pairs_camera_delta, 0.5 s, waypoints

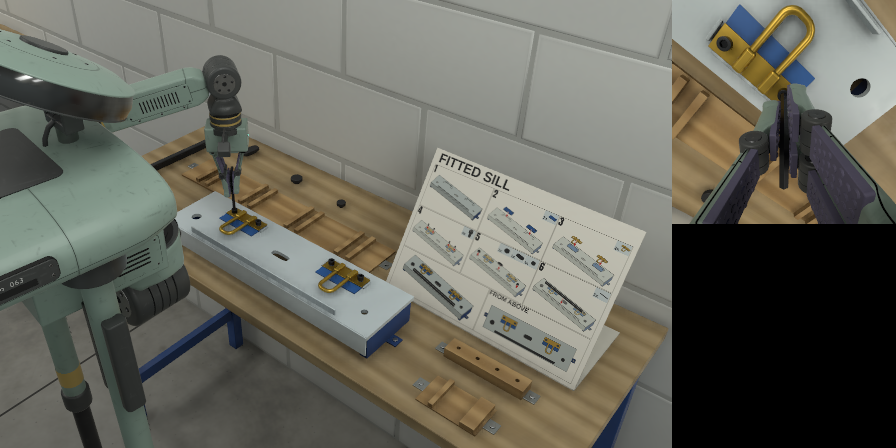R -222 -82 1544, 0 82 57, -100 2 -4, 5. Base. Camera 976, 1 -81 -59

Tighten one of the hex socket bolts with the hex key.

position x=-4 y=-1 z=+1 rotation rx=-0.6 ry=+47.2 rz=+33.9 grip=-5 | base forward=+1 left=-1 turn_left=+0.0
